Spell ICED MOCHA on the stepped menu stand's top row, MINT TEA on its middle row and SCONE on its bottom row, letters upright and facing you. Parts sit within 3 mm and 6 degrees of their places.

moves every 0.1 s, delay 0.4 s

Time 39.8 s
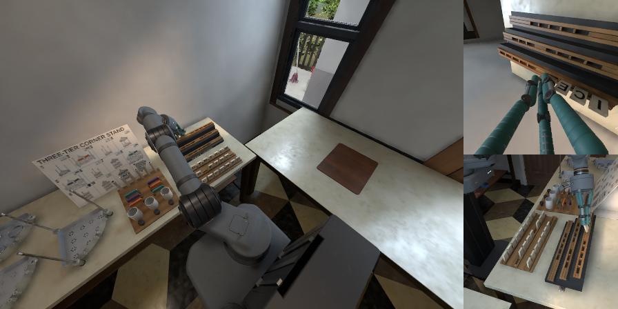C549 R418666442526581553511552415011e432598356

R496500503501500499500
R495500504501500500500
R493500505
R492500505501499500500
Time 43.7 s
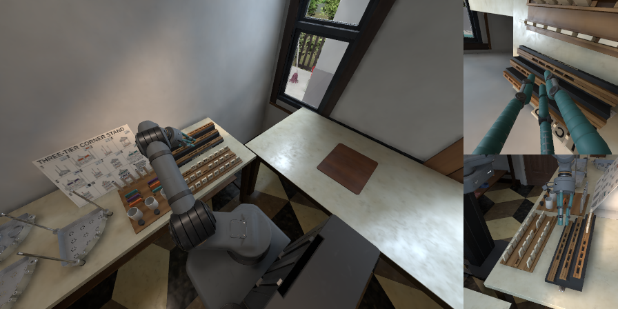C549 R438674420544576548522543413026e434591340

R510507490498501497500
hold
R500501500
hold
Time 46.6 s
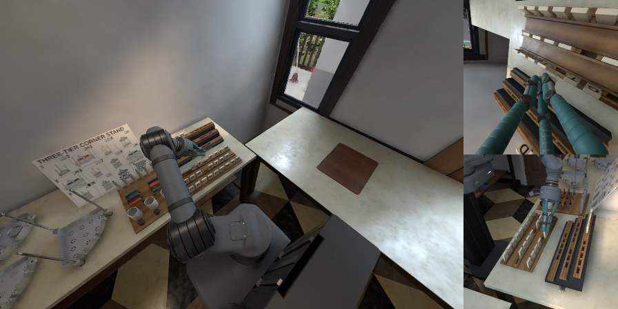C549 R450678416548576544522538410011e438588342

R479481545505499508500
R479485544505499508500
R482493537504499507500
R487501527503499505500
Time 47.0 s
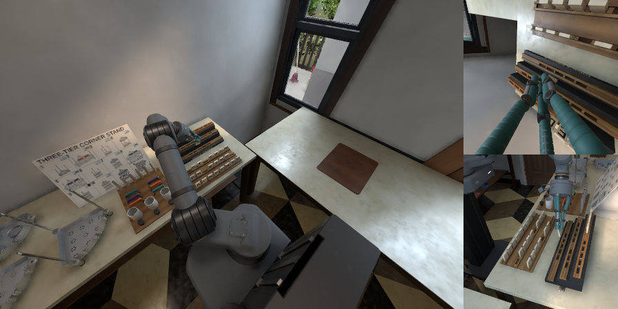C549 R441666434539578549518545413011e439588352

R492506516502499503500
R496508507
R499506502
hold
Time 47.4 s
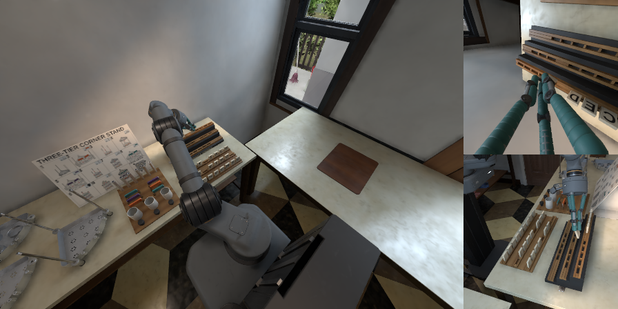C549 R433661451531579553513552415011e440594363

hold
hold
R499501500
R499503500
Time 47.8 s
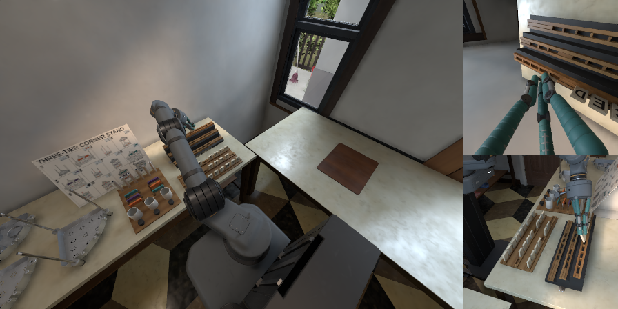C549 R431664454529579554513553416011e440597364

R498504501e499507499
R499505501
R499506500
R501505501
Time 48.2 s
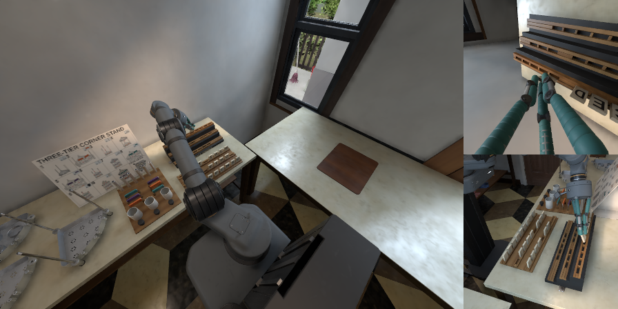C549 R431664454529579554513553416011e440597364

R502501502
R502501501501500499500
R500503499503500497500
R498504498503500497500
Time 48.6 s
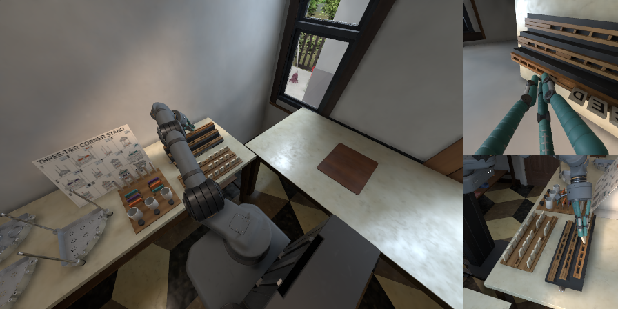C549 R431667454529579554513553416011e440600364

R496502500502500498500
R496501503502500499500
R494501504
R493501504501500500500
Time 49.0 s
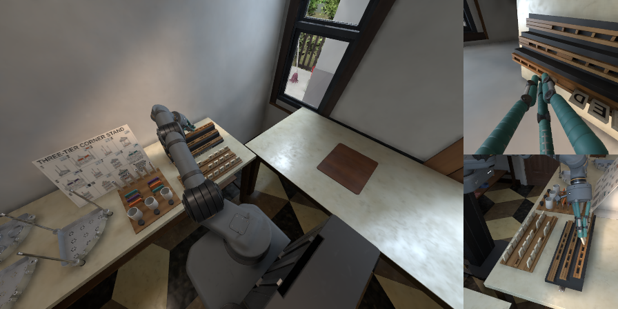C549 R431668454531576557514555418011e438601363

R492501505501499500500
R491501505502499501500
R491502505502499501500
R493503503502499500500
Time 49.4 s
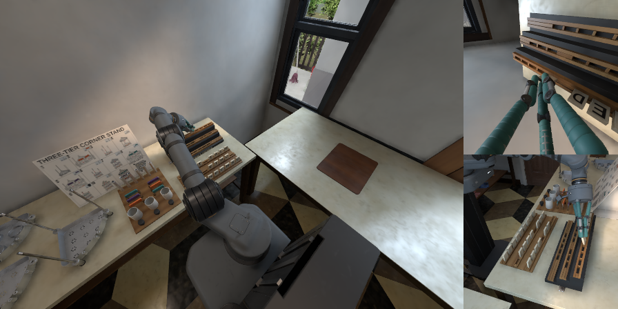C549 R430668455533575557514556419011e437604364

R495504502502499500500
hold
hold
R500501501500500500500
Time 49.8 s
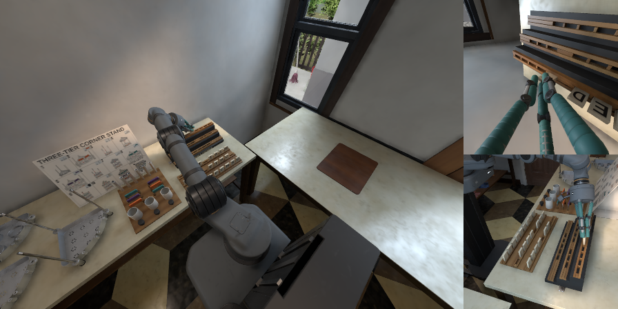C549 R428669456534574558515557419012e436607365

hold
hold
hold
hold
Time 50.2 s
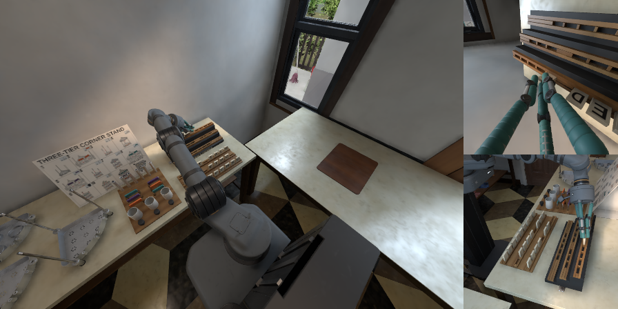C549 R428669456535573559515558420012e436607365

R500500500500500500500
hold
hold
hold
R500500501500500500514
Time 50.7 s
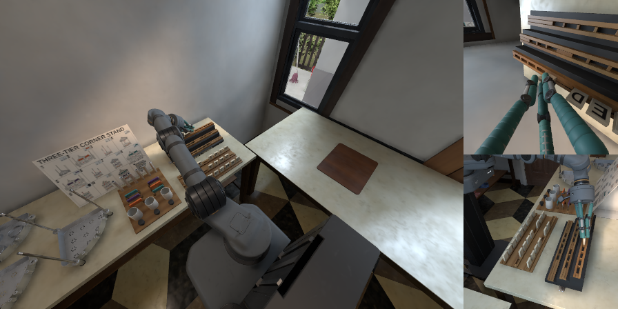C549 R429669456535573559515558420012e436607365

hold
R500501501
hold
hold
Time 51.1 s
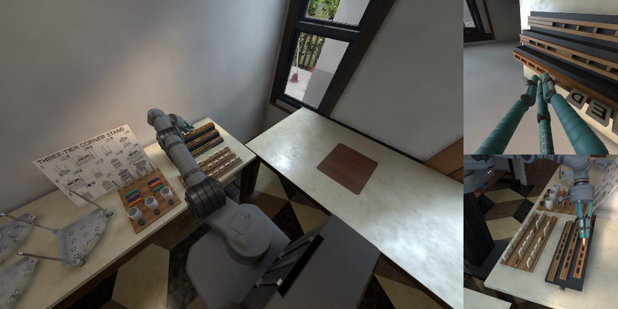C549 R429669455535573559515557420012e436607365

hold
R499497500501499501500
R497491501
R500486498
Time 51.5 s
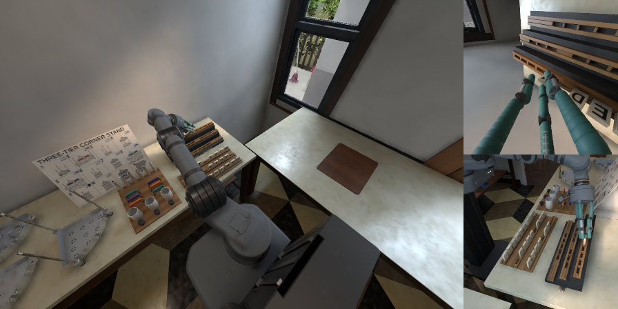C549 R429669456535573559515557420026e436607365

R511486492499500499500
R523491484497500498500
R532498475496500496500
R539506470495501495500
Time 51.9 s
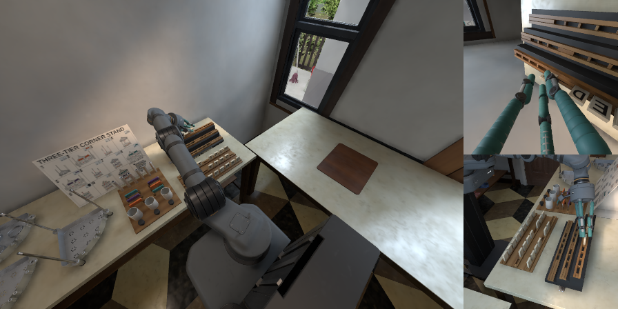C549 R428666456534573560516558420026e436604363

R541512470495501495500
R542514471495501495500
R541516471495501495500e514493484
R541518470495502495500e513499487
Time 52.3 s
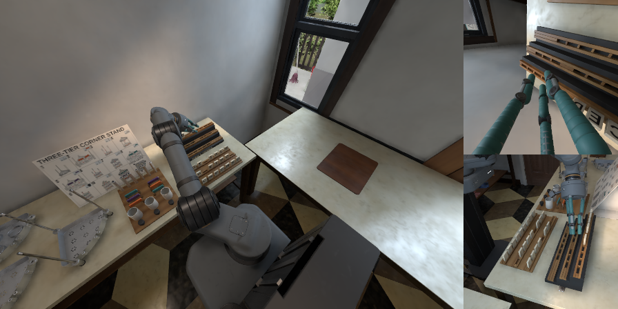C549 R441665446537574556518553417026e440592356

R540518470495502495500
R540518471495501495500
R539519472495501495500
R538520472495501495500
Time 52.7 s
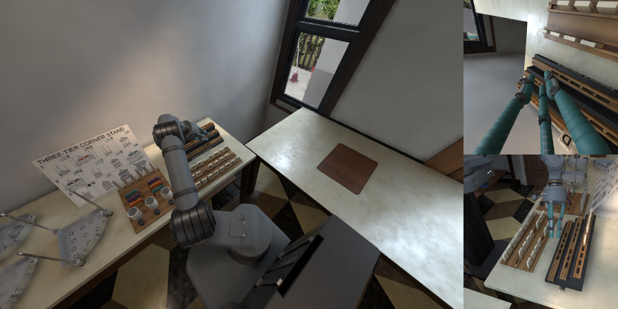C549 R459672433543575551521546414026e446589348

R534518475496501495500
R529514479496501496500
R521510484497501497500
R514507490498501498500
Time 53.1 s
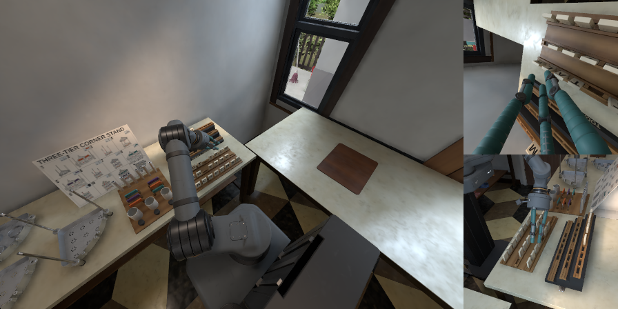C549 R476680421548575545523539411026e453588344

R506503495
hold
hold
R502505503
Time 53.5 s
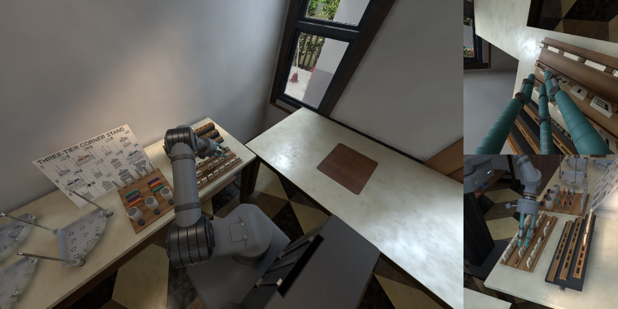C549 R486685414552574542524534409026e456589342

R505509506
R506512507
R506512506
R503508503
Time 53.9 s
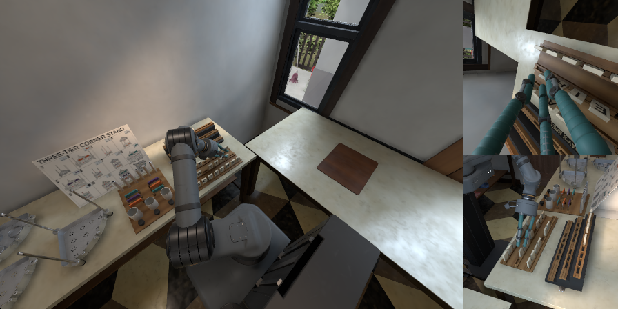C549 R486685414552574542524534409026e457590343

hold
hold
hold
R500500500500500500483
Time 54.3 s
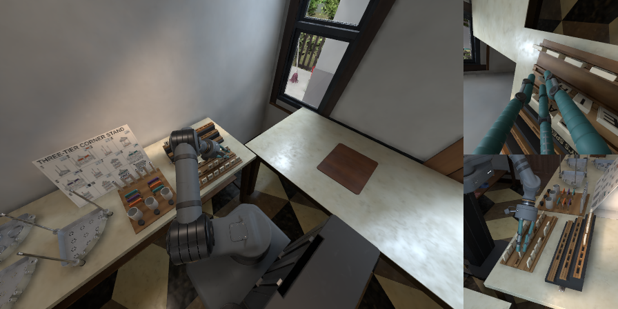C549 R489690416553574541524534409026e458594345

hold
hold
hold
hold
hold
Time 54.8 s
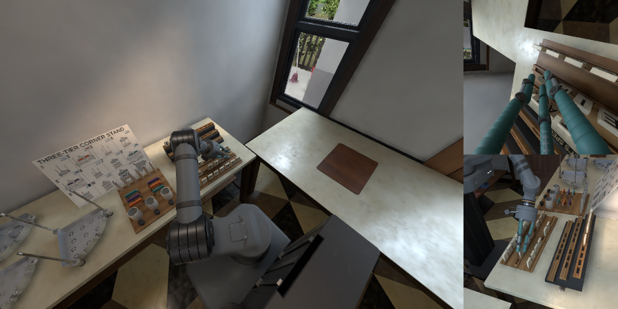C549 R489690416552574542524534409023e458594345

R500499500500500500497
R500493500
R499486501
R494480506501500501500
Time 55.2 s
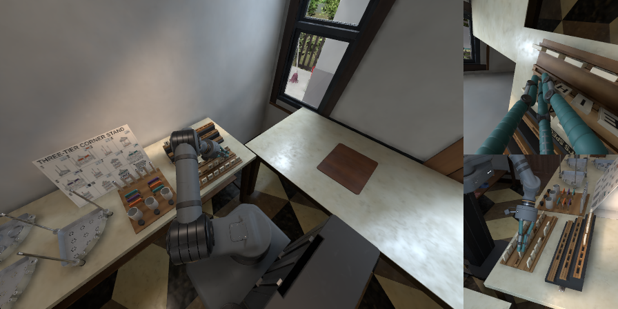C549 R489690416552574542524534409011e458594345

R487477512502500503500
R479475519502500505500
R472474525502500505500e492488504
R469475528503500505500
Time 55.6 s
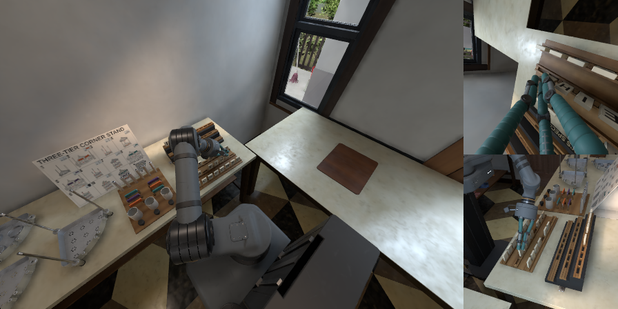C549 R487685417552574542524535409011e457590345

R467477528503500506500
R467479529503500506500
R467481530504499506500
R466483531504499506500
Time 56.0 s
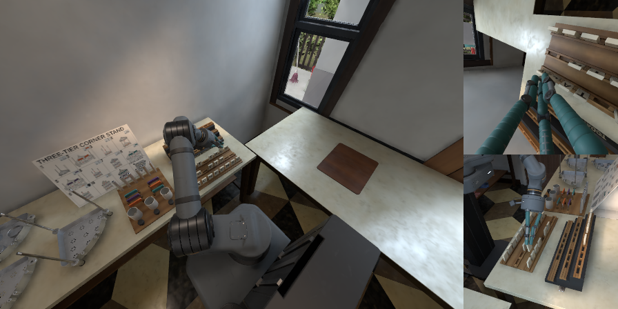C549 R476673427546576545521539411011e454584347

R465484531504499506500
R465487531503500506500
R465489531503500506500
R465493531504499505500
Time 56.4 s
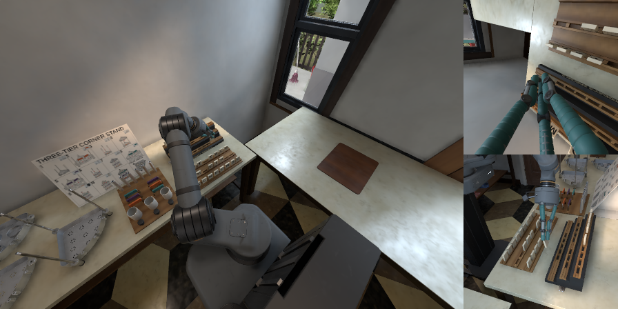C549 R462664440540578549518545413011e450583353

R467498529504499505500
R474504523503499505500
R483509516502499504500
R491510508
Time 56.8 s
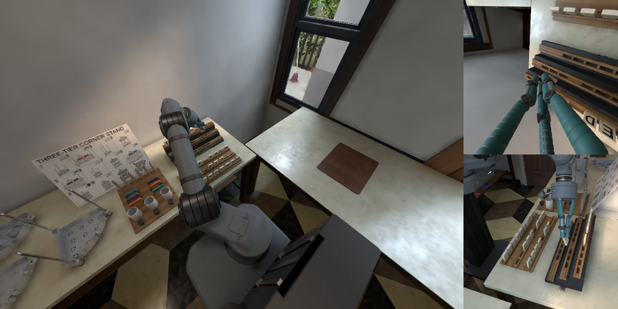C549 R447659453534579552514550415011e446589363

R496508503
hold
hold
R500500500
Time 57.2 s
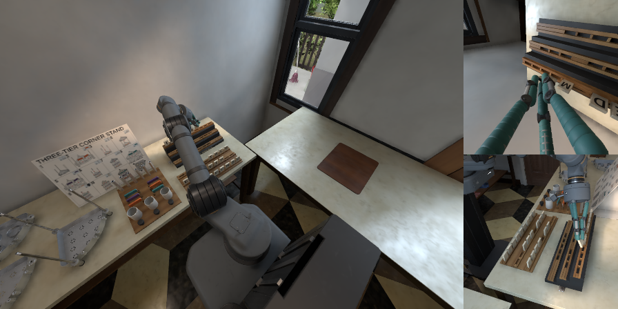C549 R439662460529579554511553416011e445597369

hold
hold
hold
R500501500
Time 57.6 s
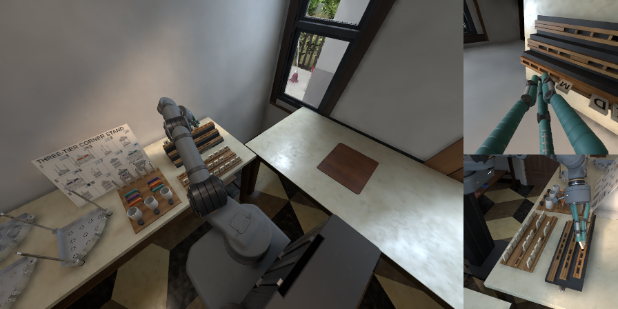C549 R438663460529579554512553416011e445598369

R499503501
R498505501
R499506500
R501505500
R503503501
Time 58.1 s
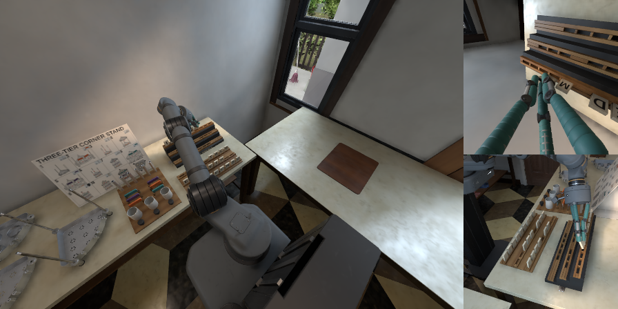C549 R438664460529579554512553416011e445598369

R503502501501500499500
R501503500502500497500
R498503499503500496500
R496503500503500497500
